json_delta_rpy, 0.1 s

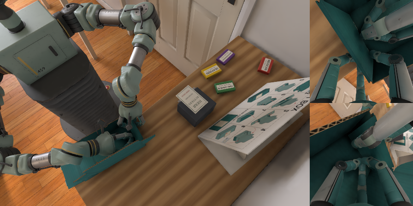R 587 71 16, 18 78 -60, 90 11 41, 0, tips 0 -3 145, 6 4 146, -4 5 146. L 548 123 23, 13 -18 -98, -16 -97 16, 23, tips 0 30 146, 10 -9 142, -10 -10 142. Base. Camera 854 57 804, -37 23 -90, 65 76 -7

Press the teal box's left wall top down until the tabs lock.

{"right": {"grip": 0.27}, "left": {"grip": 0.39, "thumb": {"thumb_x": 0.0, "thumb_y": 2.0, "thumb_z": 0.0}, "index": {"index_x": 3.5, "index_y": -1.4, "index_z": 0.7}, "middle": {"middle_x": -5.5, "middle_y": -1.8, "middle_z": 1.1}}}
